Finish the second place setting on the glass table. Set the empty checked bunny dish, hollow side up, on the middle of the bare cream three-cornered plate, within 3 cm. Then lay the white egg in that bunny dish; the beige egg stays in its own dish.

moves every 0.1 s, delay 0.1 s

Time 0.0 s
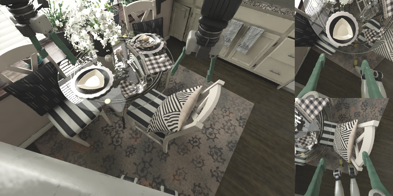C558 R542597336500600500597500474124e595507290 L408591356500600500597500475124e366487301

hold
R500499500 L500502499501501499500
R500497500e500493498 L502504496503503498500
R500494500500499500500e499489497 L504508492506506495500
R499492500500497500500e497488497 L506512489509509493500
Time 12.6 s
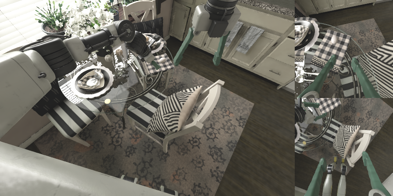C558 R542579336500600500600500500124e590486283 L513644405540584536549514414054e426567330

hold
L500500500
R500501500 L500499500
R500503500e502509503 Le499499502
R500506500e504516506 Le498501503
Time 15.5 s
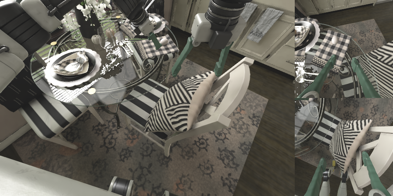C558 R538577322500600500600500500124e596489280 L509595391540584537550514414054e416545331

R500514500e503516503 Le502510508
R500511500e502513502 Le502507506
R500510500e502510502 Le502505504
R500508500e501508502 L500500500e502504503
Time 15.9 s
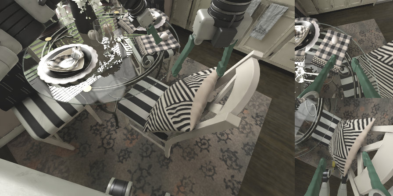C558 R537574319500600500600500500124e596487279 L508586388540584537550514414054e416541331

R500507500e501507502 Le502504503
R500505500 L500502500
hold
R500501499501500500500
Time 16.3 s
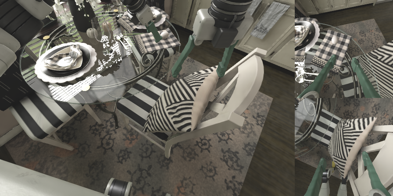C558 R537574318500600500600500500124e596487278 L508584387540584537550514414054e416540331

hold
hold
hold
hold
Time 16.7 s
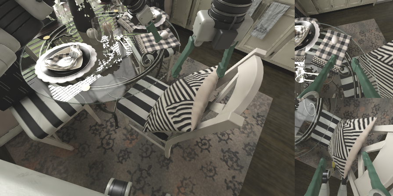C558 R537574318500600500600500500124e597487278 L508584387540584537550514414054e416540331

R500500500 L504502506e503495502
L508504514e508488503
L513506524e514483502
L516506532e523483502
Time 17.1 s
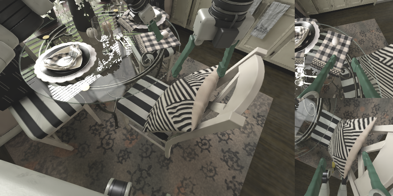C558 R537573317500600500600500500124e597487278 L511585391540584536550514414054e417537331

L518507536e533487501
L520509537e538485499
L518508533e540482498
L514506528e538485496
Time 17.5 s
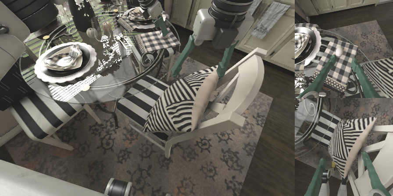C558 R537573318500600500600500500124e596487278 L519588406540584536549513414054e431530331

L512505525e540488493
L510505521e542492491
L509504516e543494488
L506502510e529497491
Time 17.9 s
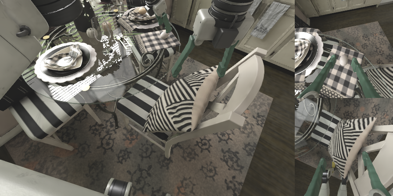C558 R537573318500600500600500500124e596487278 L524590416540584536549513414054e450524328

Le511499496
hold
L500500500
R500501500
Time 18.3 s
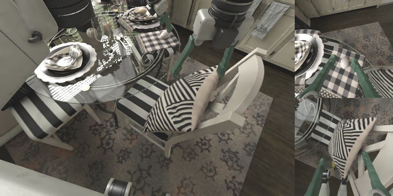C558 R537573318500600500600500500124e597487278 L525590418540584537550514414054e458523325

hold
hold
hold
L500508500
L500517500
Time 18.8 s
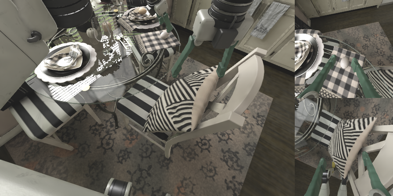C558 R537574318500600500600500500124e597487278 L525591418540584537550514414054e457523326

L500525500500499500500
L500526501501499500493
L500522500
L500514500500500500500
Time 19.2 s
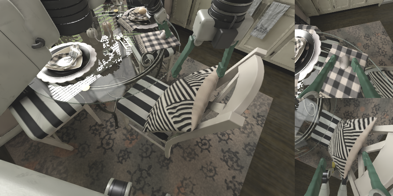C558 R537574318500600500600500500124e596487278 L524600418539584537550514415054e455529327

hold
L500501500
L499500500500500500484
hold
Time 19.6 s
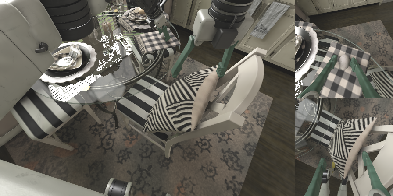C558 R537574318500600500600500500124e596487278 L524604418539584537550514415047e455531327

R500500500
hold
L500499500
L500492500
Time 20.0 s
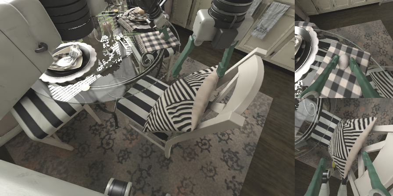C558 R537574318500600500600500500124e596487278 L524604418539584537550514415036e455531327

L499484498
L492479492
L485477487
L480478483499501500500
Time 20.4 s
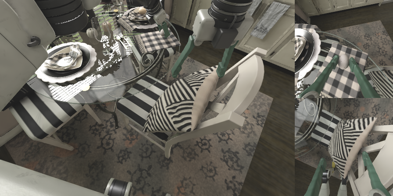C558 R537574318500600500600500500124e596487279 L523598417539584538551515415036e449528329

L476484477498501501500
L471490472497501501500
L466492468496501501500
L463492465496501502500
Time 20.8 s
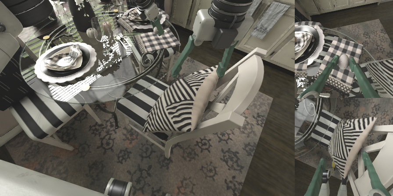C558 R537574318500600500600500500124e596487279 L512591407538585536550514415036e427526332

L462491463496501502500
L462490462496501502500e457490494
L461491463495502503500e457478490
L461491463495502503500e457473486
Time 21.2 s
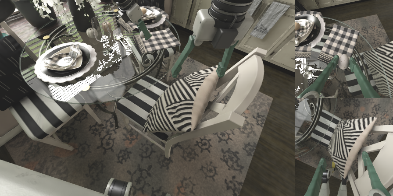C558 R537574318500600500600500500124e597487278 L496586391537587533549512414036e406525330

L460492463495501502500e460474485
L459492464495501502500e461480483
L456494467495501502500e461486481
L454496471496501503500e462486479
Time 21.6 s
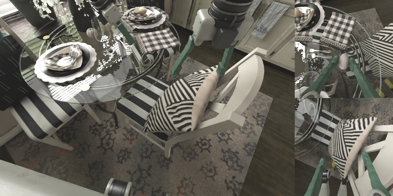C558 R537574318500600500600500500124e597487279 L478582376534590528547509412036e387515324

L452499476496501503500e463492478
L449501481495501502500e463500477
L447503487495501502500e465504477
L447505492496501502500e469504477
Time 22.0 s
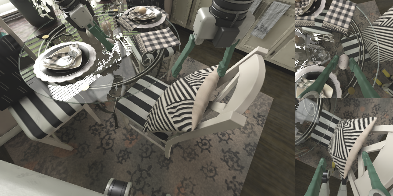C558 R537573317500600500600500500124e596487278 L457580365532592523546506411036e369512313

L447509497497501503500e473508480
L447509503497501503500e477506482
L447511505496501502500e480506484
L447510506497501502500e483506485
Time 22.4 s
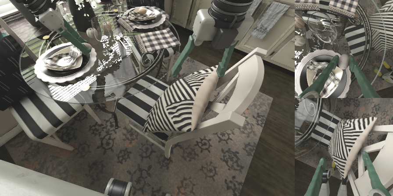C558 R537574318500600500600500500124e596487278 L434584364529594518544503410036e357515304

L449511506498500503500e486505487
L451511506498500502500e489505487
L460508505e490505490
L471506504500500501500e493504493
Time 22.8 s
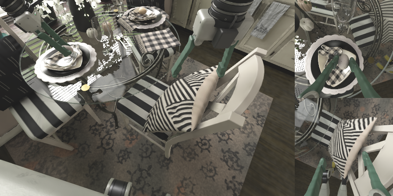C558 R537573318500600500600500500124e596487278 L411589366527595513543500410036e350518297

L484503502e497500496
hold
hold
hold
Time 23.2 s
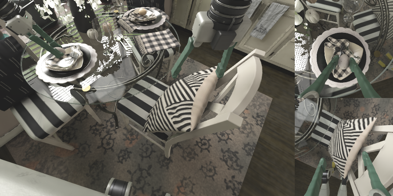C558 R537575318500600500600500500124e597488279 L403592368527596513543500410036e349520295

hold
hold
hold
L501499500
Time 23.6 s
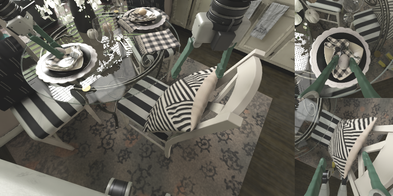C558 R537575318500600500600500500124e597488279 L403592368526596513543500410036e349520296

hold
hold
L500506500
L500513500
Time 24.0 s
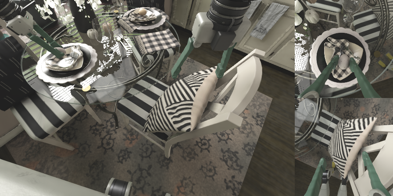C558 R537575318500600500600500500124e597488279 L403592368526596513543500410036e349520296

L500518500
L500519500
L500516499
L500511500500500500515
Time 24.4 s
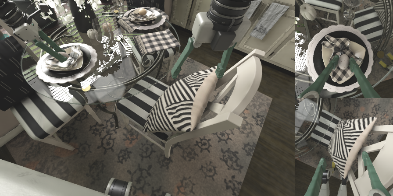C558 R537575318500600500600500500124e597488279 L403599368526596513543500410036e348523296

L500506500
hold
hold
L500498500
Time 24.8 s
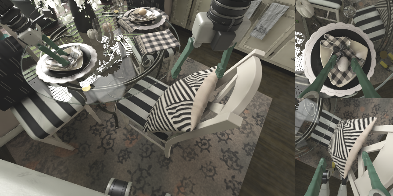C558 R537575318500600500600500500124e597488279 L403602368526596513543500410051e348524296

L500493499
L500485498
L501474497
L501465495500500500521e500487498
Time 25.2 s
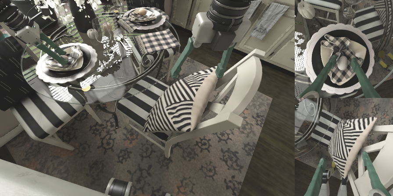C558 R537575318500600500600500500124e597488279 L403599367526596513543500410051e348523295

L501464493e500481496
Re500500500 L501467492e501475495
L501472493500500501536e502474495
L501478494e501480495
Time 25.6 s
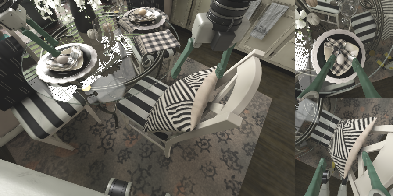C558 R537575318500600500600500500124e597488279 L404584365526596513543501410066e348516294

L501485496499500500500e501489498
L500494498e501496500
Le500499500
hold
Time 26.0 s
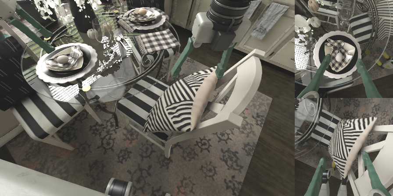C558 R537575318500600500600500500124e596488279 L404577363526596513543500410090e348510292

hold
hold
hold
hold
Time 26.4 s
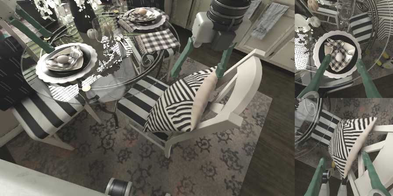C558 R537575318500600500600500500124e597488279 L404577363526596513543500410090e348510292

L500501501
hold
L500500500
hold
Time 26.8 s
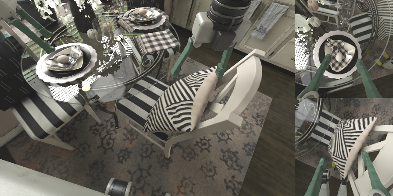C558 R537575318500600500600500500124e597488279 L404577363526596513543500410090e348510292

hold
hold
hold
hold
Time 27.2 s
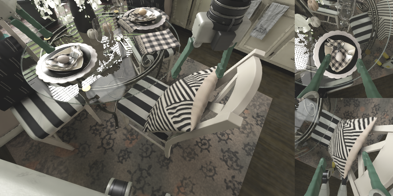C558 R537575318500600500600500500124e597488279 L404577363526596513543500410090e348510292

hold
hold
hold
hold
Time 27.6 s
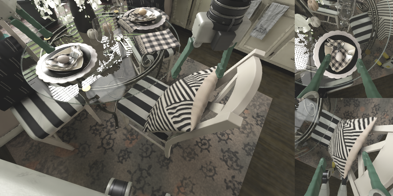C558 R537575318500600500600500500124e597488279 L404577363526596513543500410090e348510292

done
